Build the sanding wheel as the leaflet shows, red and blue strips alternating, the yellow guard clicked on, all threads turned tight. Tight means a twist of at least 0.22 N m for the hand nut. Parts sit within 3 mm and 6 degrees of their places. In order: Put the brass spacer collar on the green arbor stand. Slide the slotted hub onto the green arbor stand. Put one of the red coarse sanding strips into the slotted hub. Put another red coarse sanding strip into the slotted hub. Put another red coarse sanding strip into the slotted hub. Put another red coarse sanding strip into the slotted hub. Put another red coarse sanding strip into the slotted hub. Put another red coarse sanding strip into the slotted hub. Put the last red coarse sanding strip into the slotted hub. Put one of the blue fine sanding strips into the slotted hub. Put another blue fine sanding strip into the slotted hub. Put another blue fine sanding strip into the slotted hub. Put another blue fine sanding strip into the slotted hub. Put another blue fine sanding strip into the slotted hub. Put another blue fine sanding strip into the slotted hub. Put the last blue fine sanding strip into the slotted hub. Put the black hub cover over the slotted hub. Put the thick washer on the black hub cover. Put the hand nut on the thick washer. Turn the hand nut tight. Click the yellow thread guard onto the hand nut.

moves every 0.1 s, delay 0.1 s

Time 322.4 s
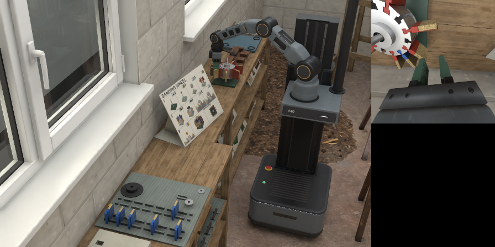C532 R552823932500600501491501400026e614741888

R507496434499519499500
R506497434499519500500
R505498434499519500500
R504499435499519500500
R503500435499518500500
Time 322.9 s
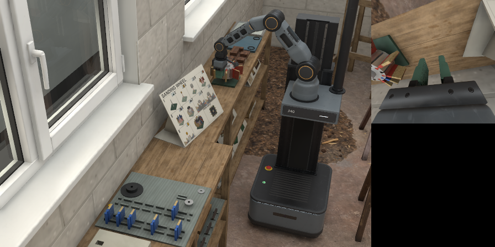C532 R555821897500600501457501410026e619725871

R502501434499518500500
R499502434499519500500
R496504434498520500500
R493506435499520500500
R491507435499520500500
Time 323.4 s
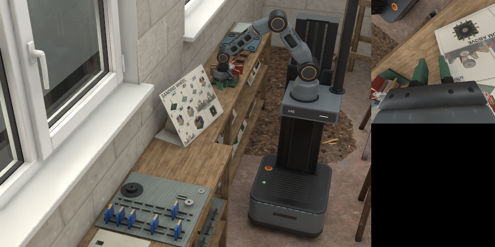C532 R556823862500600500428500430026e621720856

R488509436499520500500
R486510436499521500500
R485510436499521500500
R485510437499521500500
R484511436499521501500
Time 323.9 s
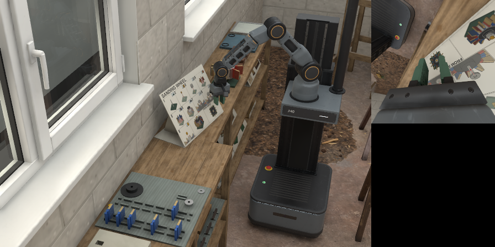C532 R549827828500600500407500462026e616724841

R483512436500521501500
R483512436500521500500
R484512436499521500500
R484512436499521500500
R484511438499520500500
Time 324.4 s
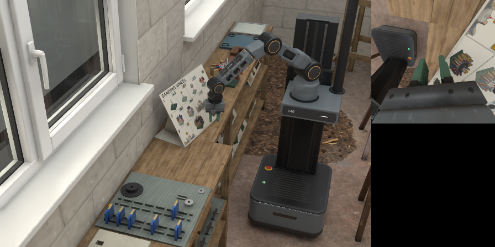C532 R541833794500600501400500501026e608738824

R484511442499519501500
R486510448499518501500
R490508460500514500500
R493506473500509500500
R495503487
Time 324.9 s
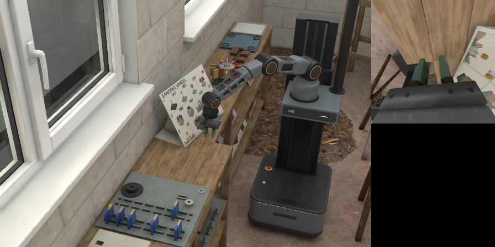C532 R534838768500600501405500531026e603759810

R498501495
hold
hold
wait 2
R500500501
hold
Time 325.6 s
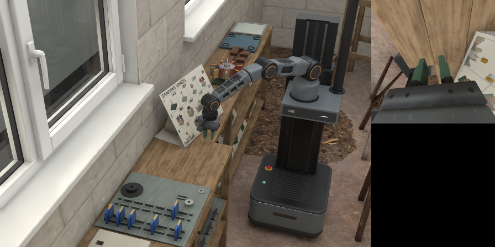C532 R534839766500600501406499533026e603764808

R500500501
hold
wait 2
B504500500
B512500500
B520500500
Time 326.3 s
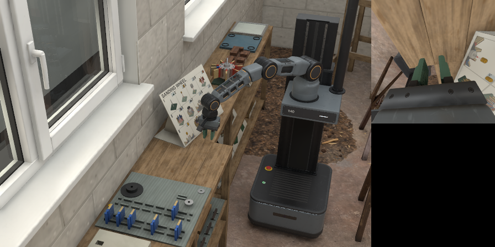C532 R533838765500600501406499533026e602764808

B528500501
B536500501
B543500501
B550500500
B556500500
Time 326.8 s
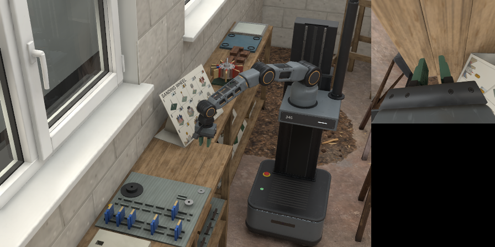C532 R527839748500600501406499533026e597764792

B560500501
B564500501
B568500501
B571500501
B571500501
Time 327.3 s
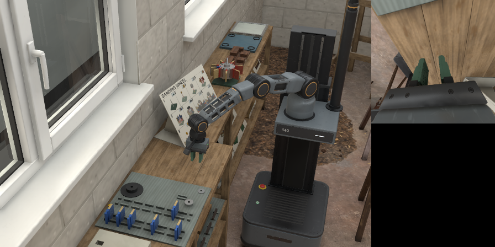C532 R517838715500600501405499533026e587764761

B571500501
B570500501
B570500501
B566500500
B562500500
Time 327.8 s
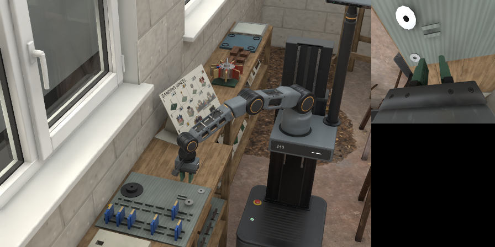C532 R505839678500600501405499532026e575764725

B558500501
B552500501
B546500501
B538500500
B531500500
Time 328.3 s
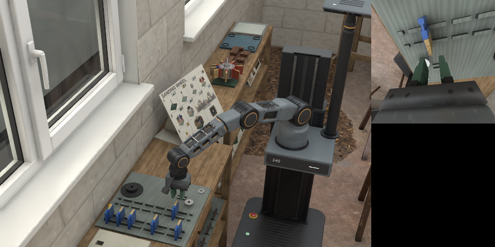C532 R496839651500600501405499532026e565764696

B523500500
B515500500
hold
hold
hold
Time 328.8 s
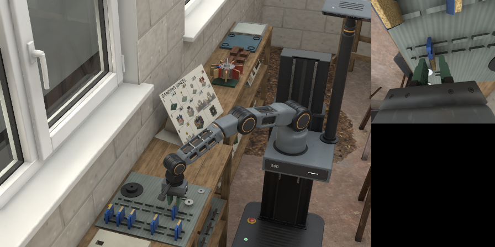C532 R493839643500600501405499532026e562764686

hold
hold
hold
R502506501
R503513502500501500474
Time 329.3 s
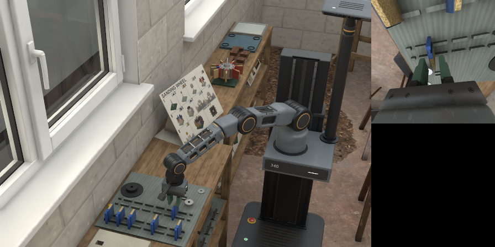C532 R494839643500600501405499532026e562764686

R502515502
R501513501
R500508500
R500502500
hold
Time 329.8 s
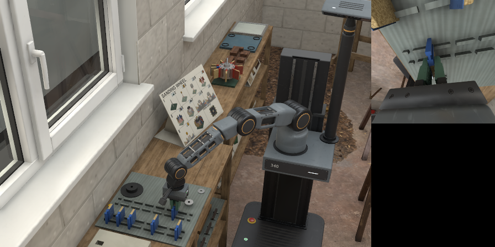C532 R494845644500600501406500533010e562766686

hold
R500500500
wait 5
R500499499
hold
hold
hold
R501492501500499500500
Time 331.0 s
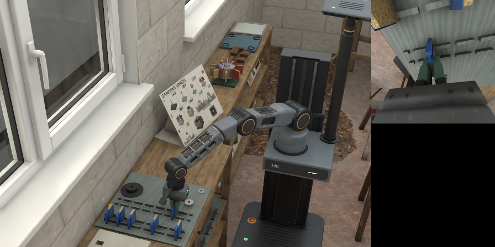C532 R494845644500600501406499533010e562765686

R502484504500498500500
R505480514500494500500
R510482527500489500500
R516483541500482500500
R521485550501478500500
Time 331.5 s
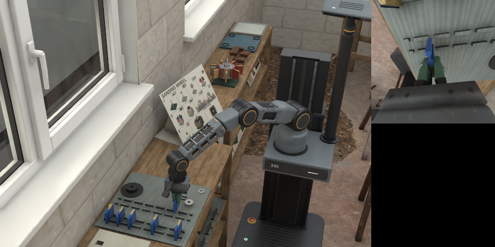C532 R497838650499600501403499524010e564754689

R523487556501476499500
R523488558501475499500
R523490558501474500500
R523491559501474500500
R523491559501475499500
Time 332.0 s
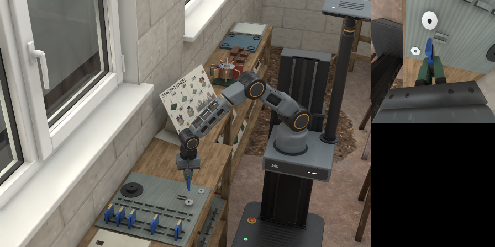C532 R509831679499600500402499479010e572731705

R523491559501475499500
R523492558501474500500
R523492559501474500500
R523491560501474499500
R522492559501474499500
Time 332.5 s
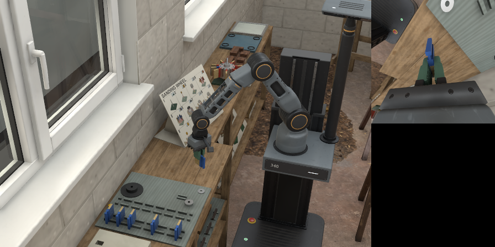C532 R521826710499600500422499437010e583718720

R521493554501477499500
R518494547501480500500
R513495535501485500500
R508496524501490500500
R504498512501494499500
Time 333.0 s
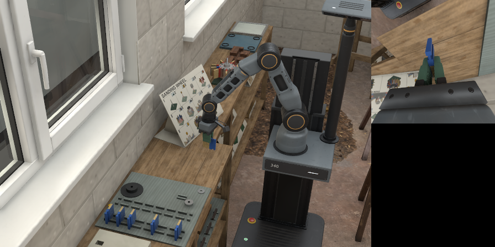C532 R532822736499600500452499412010e592713730

hold
hold
R499500500
hold
hold
B498500500
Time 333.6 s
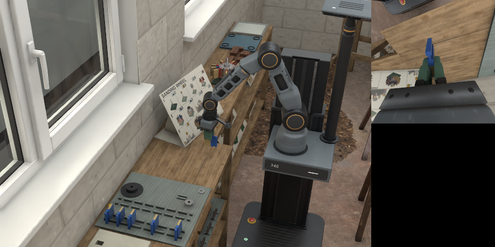C532 R533822739500600500457500410010e592712731

B491500500
B481500500
B470500499
B460500499
B452500499
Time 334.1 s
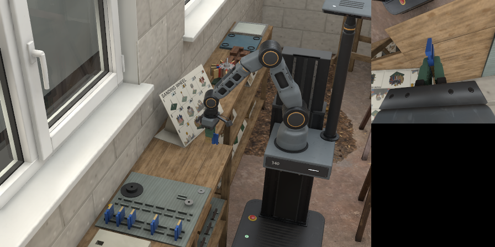C532 R535822746500600501457501410010e595712739

B445500499
B440500499
B436500499
B432500499
B431500499
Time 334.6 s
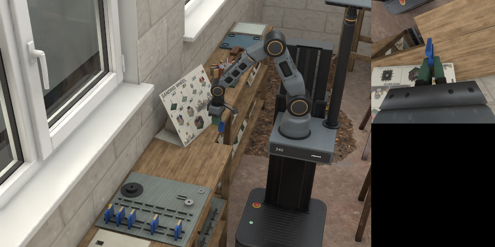C532 R544822775500600500457500410010e604712767

B433500499
B435500499
B438500499
B443500499
B450500499
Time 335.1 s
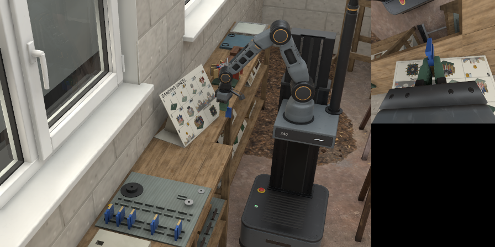C532 R556822809500600500457500410010e616712801

B459500499
B469500499
B478500499
B489500500
hold
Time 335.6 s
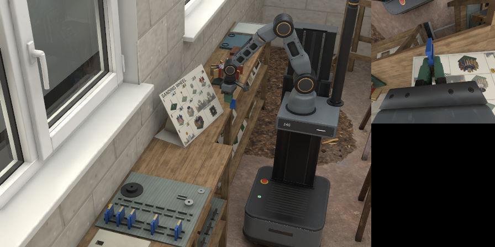C532 R562822829500600500456500410010e622712820

hold
hold
hold
hold
R500500502500499500500
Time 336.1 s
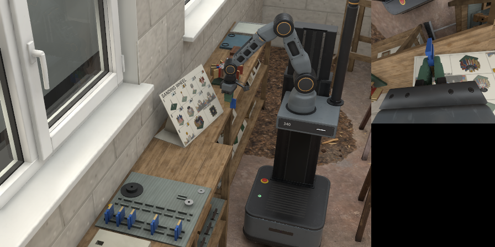C532 R563822830500600500456500410010e622712821

R500499511500496500500
R499497524500491500500
R498496540500485500500
R498495554501480500500
R498494563501476500500
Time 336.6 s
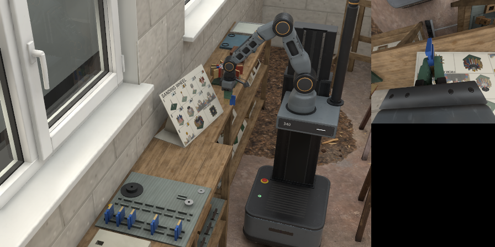C532 R562821839500600500469500405010e622713825

R498493567501474499500
R497493568501474499500
R497494568501474500500
R498494568501473500500
R498494568502474499500
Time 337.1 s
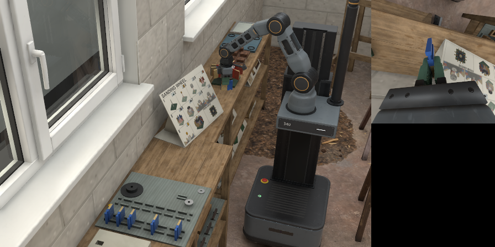C532 R561818874500600499515499401010e619718839

R497494569502474499500
R497495569501473500500
R498497569501473500500
R497499567501474500500
R497503563501476500500
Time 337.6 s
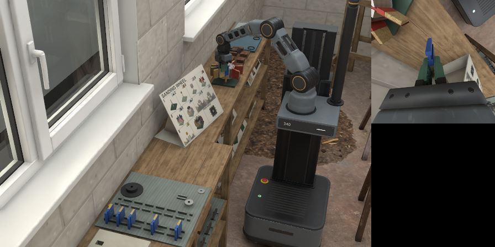C532 R559815911501600500560500420010e614730857

R498506557501478500500
R498507542500484500500
R498506528500489500500
R498503514501494500500
hold
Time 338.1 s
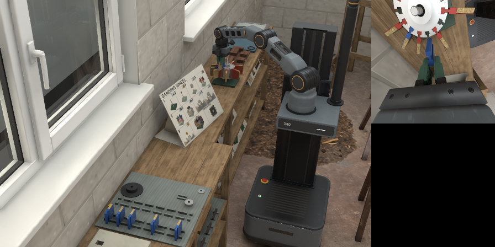C532 R558817936501600500584499445010e610752872

hold
R500500500
hold
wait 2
R501500501
hold
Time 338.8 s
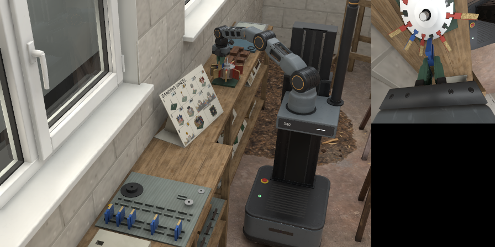C532 R558818938501600501585500447010e610753873

R500500500
hold
hold
R501503500
R502506500
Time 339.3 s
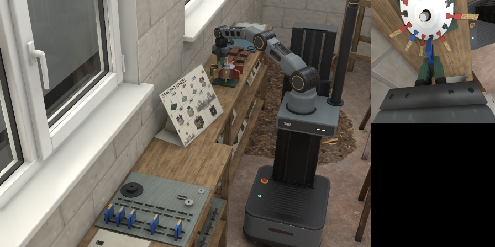C532 R558818938501600501585500447010e610754873

R502510500
R501514499
R500522500
R500529500
R500530500
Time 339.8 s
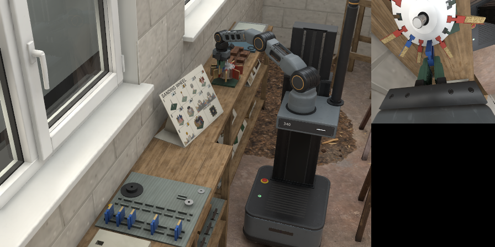C532 R559826938501600501584499447010e610755873

R500525499500500501510
R499516499500500500505
R499507500
R499502500
R501500500
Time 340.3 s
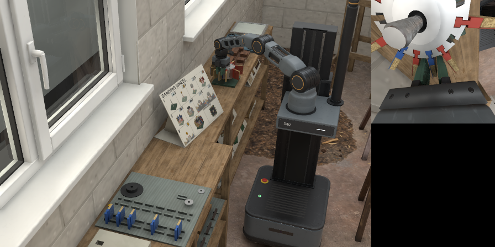C532 R559836938501600501585499447020e609760875

hold
hold
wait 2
R500490499
R500481497500501500512
R499476489500505501500
